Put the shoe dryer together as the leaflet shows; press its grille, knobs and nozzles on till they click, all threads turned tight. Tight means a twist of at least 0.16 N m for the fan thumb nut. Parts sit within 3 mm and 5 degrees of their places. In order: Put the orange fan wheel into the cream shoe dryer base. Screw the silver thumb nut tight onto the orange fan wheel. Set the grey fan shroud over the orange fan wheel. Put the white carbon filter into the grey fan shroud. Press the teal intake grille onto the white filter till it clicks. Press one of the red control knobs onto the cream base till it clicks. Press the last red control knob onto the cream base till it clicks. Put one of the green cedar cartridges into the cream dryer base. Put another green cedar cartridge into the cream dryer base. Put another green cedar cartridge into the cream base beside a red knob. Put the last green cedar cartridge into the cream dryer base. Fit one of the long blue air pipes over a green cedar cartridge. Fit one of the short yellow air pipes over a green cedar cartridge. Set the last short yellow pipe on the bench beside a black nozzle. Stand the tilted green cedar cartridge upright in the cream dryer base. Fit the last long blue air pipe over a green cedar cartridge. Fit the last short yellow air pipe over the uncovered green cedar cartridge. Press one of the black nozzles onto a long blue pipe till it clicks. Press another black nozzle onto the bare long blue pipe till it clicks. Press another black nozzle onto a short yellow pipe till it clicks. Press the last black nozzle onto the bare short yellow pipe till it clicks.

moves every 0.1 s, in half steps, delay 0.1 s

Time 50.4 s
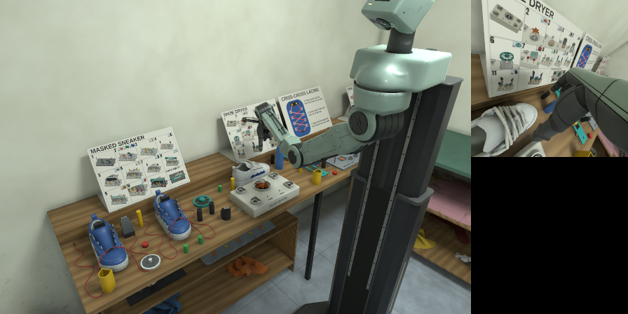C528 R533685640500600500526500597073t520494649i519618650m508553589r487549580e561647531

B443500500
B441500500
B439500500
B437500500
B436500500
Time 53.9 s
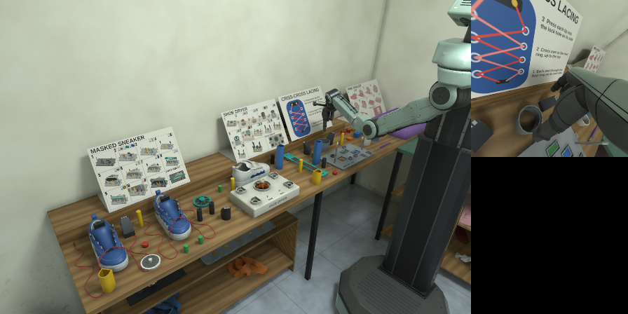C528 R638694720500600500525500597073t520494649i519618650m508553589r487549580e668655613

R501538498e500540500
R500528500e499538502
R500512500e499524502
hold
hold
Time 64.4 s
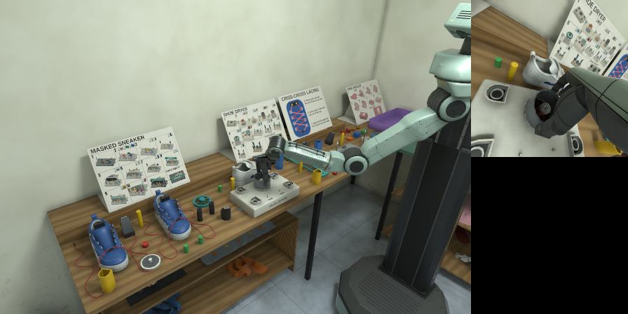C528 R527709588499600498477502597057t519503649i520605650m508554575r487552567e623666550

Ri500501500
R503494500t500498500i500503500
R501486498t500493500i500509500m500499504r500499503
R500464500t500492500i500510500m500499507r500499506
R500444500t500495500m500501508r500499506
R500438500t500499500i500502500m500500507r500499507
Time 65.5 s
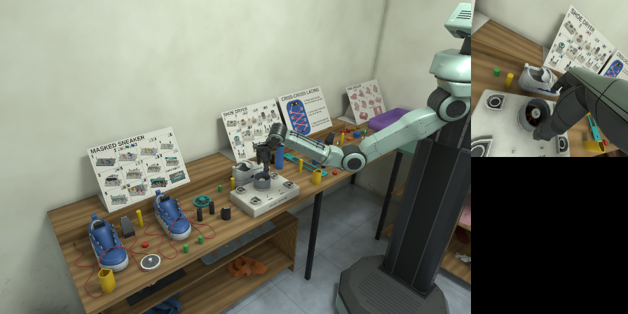C528 R527694588499600498477502597069t519496649i519616650m508553589r487548579e620663550

R501496498500498500500t500501500
R502480487503490500500t500505500i500496500
R501466471503480500500t500508500i500492500
R501474448504474501500t500510500i500490500
R501492434504470501500t500510500i500490500
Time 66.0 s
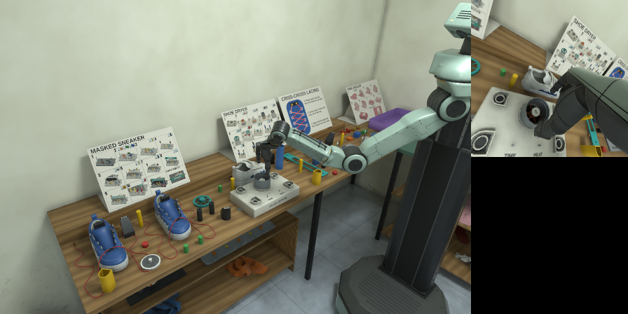C528 R527689584499600500467500594059t519503649i519609650m508553589r487548579e620664549

R502508437503474500500t500510500i500490500
R502516454502480501500t500510500i500490500
R501512476t500509500i500490500
R500504493500496500500t500509500i500490500
Rt500509500i500489500
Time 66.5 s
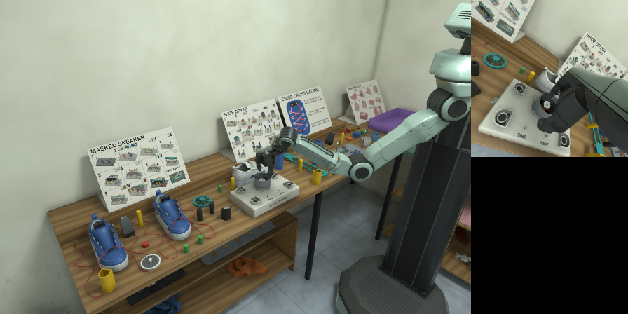C528 R527691571498600502450497587037t519517649i520593650m508553589r487548579e625670543

Rt500510500i500494500
Rt500499500
Rt501504499i501492499m500500499
Rt500501500i500497500m500499500
Rt500505500 B503500500
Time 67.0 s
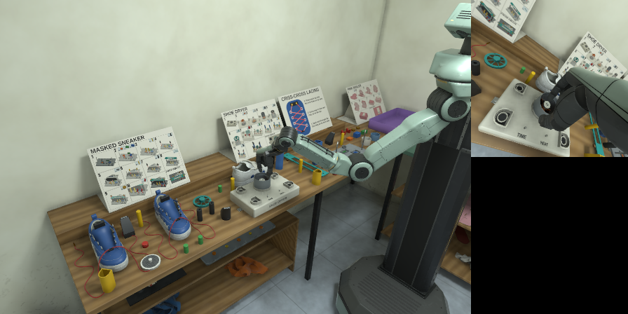C528 R527691572499600502450497586023t520525649i520582650m508553589r487548579e625670543

Rt500505499i500496499m499500500 B508500500
Rt500502500i500501500m500500501 B514500500
B521500500
B526500500
B531500500
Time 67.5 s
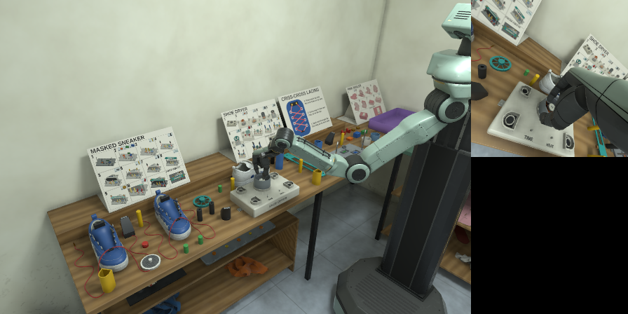C528 R521691567498600502450497586019t520529649i520583650m508552590r487548579e621670540

B537500500
B542500500
B545500500
B549500500
B554500500
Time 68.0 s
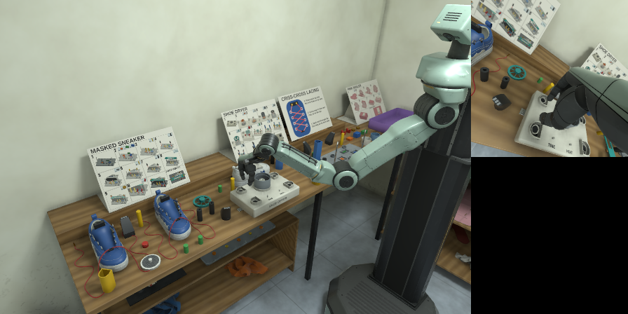C528 R504691553499600502450497586020t520529649i520583650m508552590r487548579e604670527

B557500500
B559500500
B561500500
B562500500
B563500500
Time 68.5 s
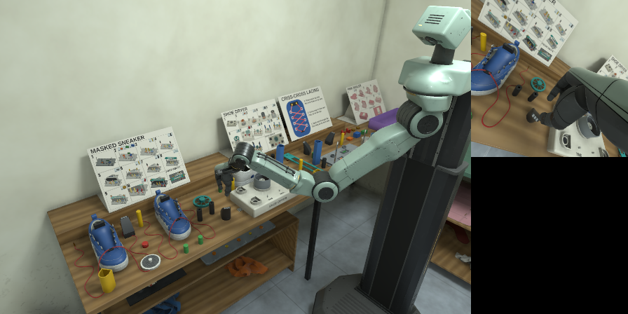C528 R478691533499600502450497586020t520529649i520583650m508552590r487548579e578670507

B564500500
B564500500
B563500500
B562500500
B560500500
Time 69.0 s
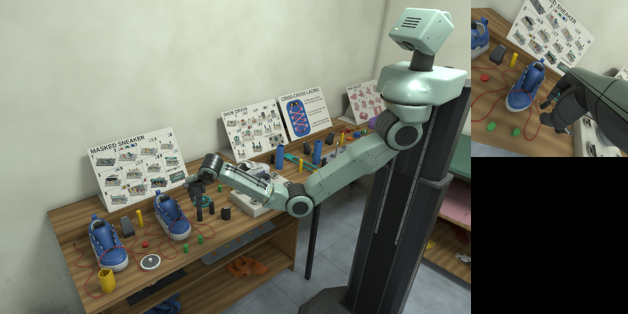C528 R449691511499600502450497586020t520529649i520583650m508552590r487548579e550670485

B557500500
B554500500
B551500501
B548500501
B544500500
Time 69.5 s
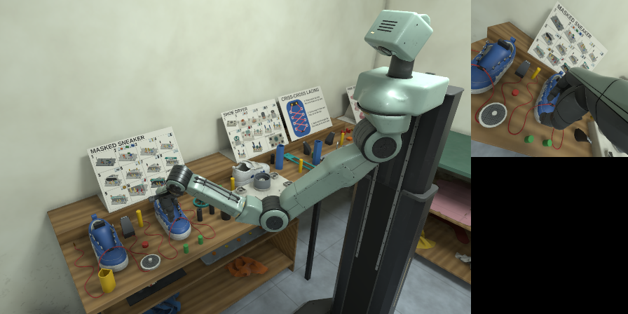C528 R425691493499600502450497586020t520529649i520583650m508552590r487548579e525670466

B539500500
B533500500
B528500500
B523500500
B517500500
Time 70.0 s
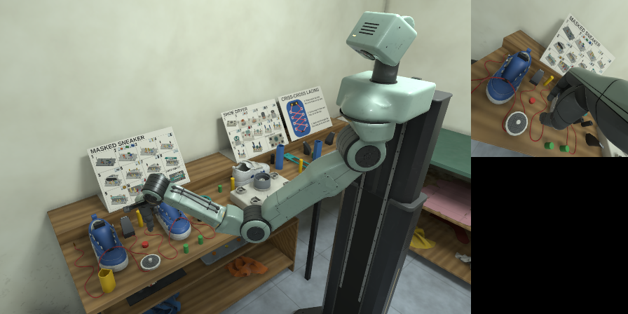C528 R410691481499600502450497586020t520529649i520583650m508552590r487548579e509670454

B511500500
B505500500
hold
hold
hold
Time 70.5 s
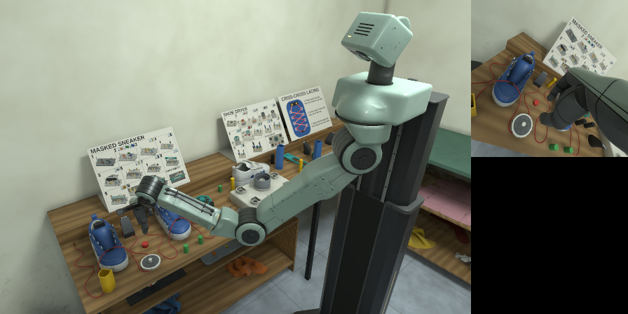C528 R407691478499600502450497586020t520529649i520583650m508552590r487548579e505670450

hold
R503530492502494501500
R511560485502486501500
R513580485503480502500
R510588490503478502500
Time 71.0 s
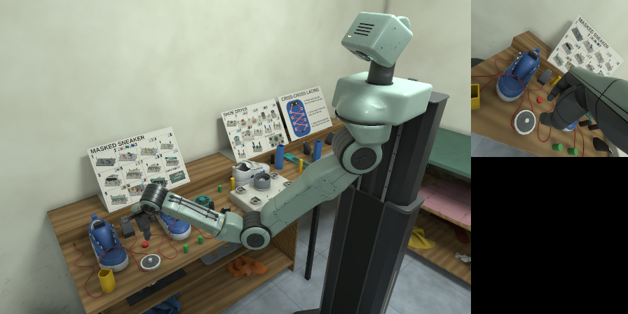C528 R408699476498600503444496583020t520529649i520583650m508552590r487548579e509674450

R506580492502482501500
R502562497500488503500
R501540498500494503500
R502522501
R500508500
